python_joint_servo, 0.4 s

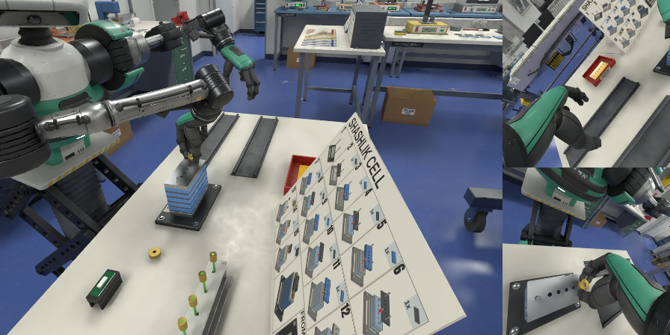R joints 103 21 -92 83 132 -88 -86, 417 21 121, 0 -1 -100, -84 54 0, 17, tips 15 31 124, 24 62 125, 7 64 125, -10 40 63, -21 39 57. L joints 107 98 -80 131 87 -70 23, 415 322 182, 0 -1 -100, -98 21 0, 77, tips 15 -1 124, 24 -93 125, 7 -93 126, -10 -40 66, -22 -39 59. Torso joints 230. Base. Camera 777 -516 496, -30 78 -54, 93 36 0
right.servo_j([1.804, 0.363, -1.609, 1.448, 2.297, -1.530, -1.501])
right.gripper.move(0.017)
right.move_thumb(0.015, 0.031, 0.124)
right.move_index(0.024, 0.062, 0.125)
right.move_middle(0.007, 0.064, 0.125)
right.move_ring(-0.010, 0.040, 0.063)
right.move_little(-0.021, 0.039, 0.057)
left.servo_j([1.861, 1.707, -1.403, 2.286, 1.526, -1.222, 0.404])
left.gripper.move(0.077)
left.move_thumb(0.015, -0.001, 0.124)
left.move_index(0.024, -0.093, 0.125)
left.move_middle(0.007, -0.093, 0.126)
left.move_ring(-0.010, -0.040, 0.066)
left.move_little(-0.022, -0.039, 0.059)
torso.move(0.230)
base.move(0.000, 0.000, 0.000)

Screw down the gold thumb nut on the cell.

right.servo_j([1.934, 0.643, -1.739, 1.850, 2.119, -0.951, -0.676])
right.gripper.move(0.002)
right.move_thumb(0.016, 0.041, 0.122)
right.move_index(0.023, 0.056, 0.124)
right.move_middle(0.006, 0.057, 0.124)
right.move_ring(-0.010, 0.040, 0.059)
right.move_little(-0.021, 0.040, 0.053)
left.servo_j([1.861, 1.706, -1.402, 2.285, 1.526, -1.223, 0.405])
left.move_thumb(0.015, 0.000, 0.124)
left.move_ring(-0.010, -0.041, 0.065)
left.move_little(-0.021, -0.039, 0.059)
